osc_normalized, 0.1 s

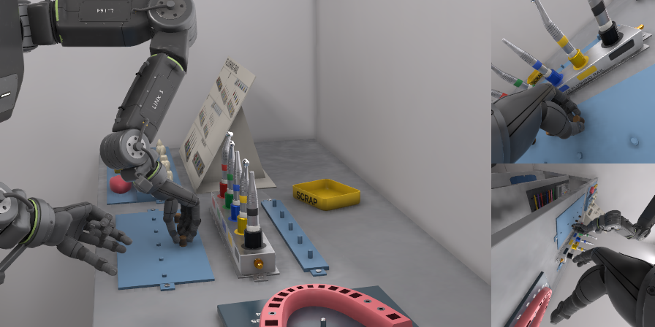R 423 -242 118, 85 15 -50, -18 98 0, 81, tips 12 -10 103, 20 89 104, 5 90 105, -8 34 55, -18 32 50. L 417 121 19, 0 0 -100, -82 -57 0, 10, tips 13 -25 105, 18 -49 106, 3 -46 106, -11 -44 103, -24 -47 92. Base. Camera 807 -1239 514, -19 95 -25, 98 19 -3

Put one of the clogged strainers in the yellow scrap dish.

[0.000, 0.000, 0.000, 0.000, 0.000, 0.000, -1.00, 0.000, 0.000, 0.000, 0.000, 0.000, 0.000, 0.000, 0.000, 0.000, 0.000, 0.000, 0.000, 0.000, 0.000, 0.000, 0.000, 0.000, 0.000, 0.000, 0.000, 0.000, 1.00, 0.004, -0.021, -0.006, -0.003, 0.015, -0.004, 0.000, 0.000, 0.000, 0.000, 0.000, 0.000, 0.000, 0.000, 0.000, 0.000, 0.000, 0.000]
